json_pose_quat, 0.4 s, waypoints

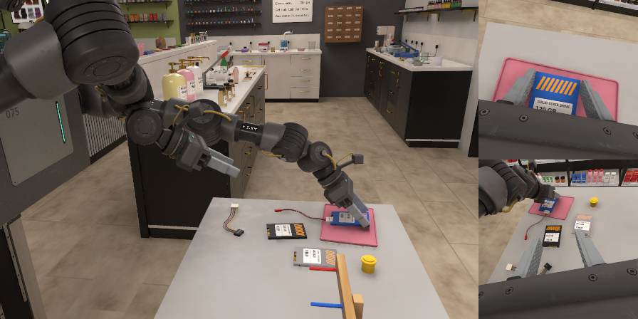R 541 57 223, 79 32 -53, 38 -92 0, 52. L 870 225 28, 66 -8 -75, -12 -99 0, 69. Camera 688 -707 524, -15 93 -34, 99 15 -3
{"right": {"position": [0.541, 0.057, 0.223], "rotation": [0.093, -0.857, -0.171, -0.476], "gripper": 0.052}, "left": {"position": [0.870, 0.225, 0.028], "rotation": [0.022, 0.933, -0.055, 0.354], "gripper": 0.069}}

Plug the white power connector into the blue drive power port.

{"right": {"position": [0.542, 0.057, 0.222], "rotation": [0.094, -0.857, -0.173, -0.477]}, "left": {"position": [0.872, 0.225, 0.020], "rotation": [0.023, 0.933, -0.052, 0.354], "gripper": 0.059}}
